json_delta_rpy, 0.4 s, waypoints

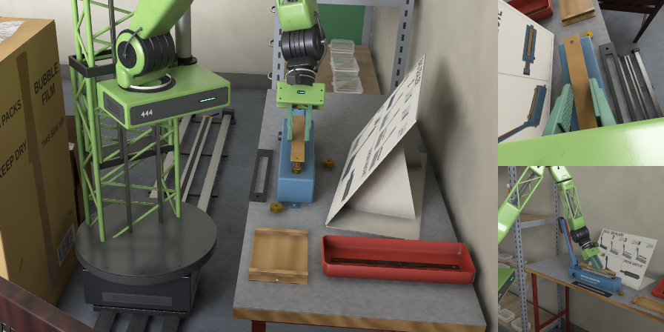R 727 53 95, 50 -41 -77, -63 -77 0, 29. Base. Camera 1802 -841 757, -72 51 -46, 57 82 2

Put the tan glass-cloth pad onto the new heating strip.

{"arm": {"position": {"x": -0.2, "y": 0.0, "z": -6.0}, "grip": 0.15}}
